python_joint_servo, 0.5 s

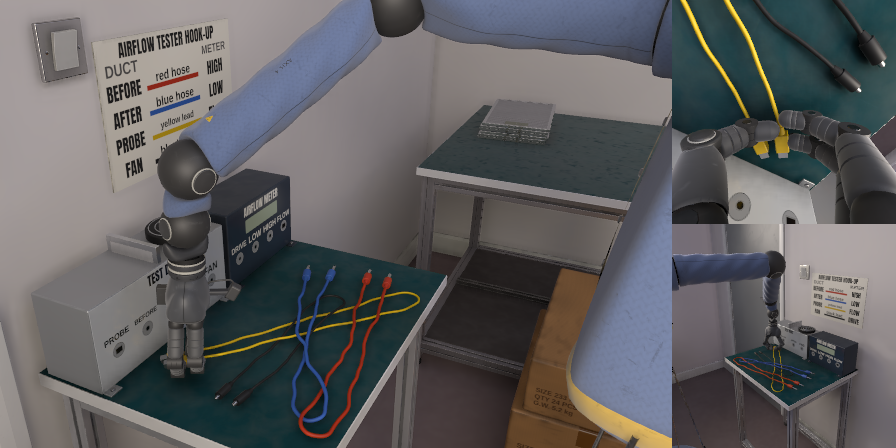R joints 94 -4 -125 79 -53 10 39, 767 193 13, 1 5 -100, -72 70 3, 4, tips 0 -17 158, 15 3 159, -15 15 160. Torso joints 760. Camera 17 696 685, 59 -69 -42, -76 -65 1
arm.servo_j([1.646, -0.066, -2.183, 1.381, -0.920, 0.169, 0.689])
arm.gripper.move(0.004)
arm.move_thumb(0.000, -0.017, 0.158)
arm.move_index(0.015, 0.003, 0.159)
arm.move_middle(-0.015, 0.015, 0.160)
torso.move(0.760)

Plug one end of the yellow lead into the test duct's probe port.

arm.servo_j([1.647, -0.074, -2.083, 1.375, -1.026, 0.145, 0.987])
arm.gripper.move(0.000)
arm.move_thumb(0.000, -0.009, 0.154)
arm.move_index(0.015, -0.002, 0.156)
arm.move_middle(-0.015, 0.007, 0.157)
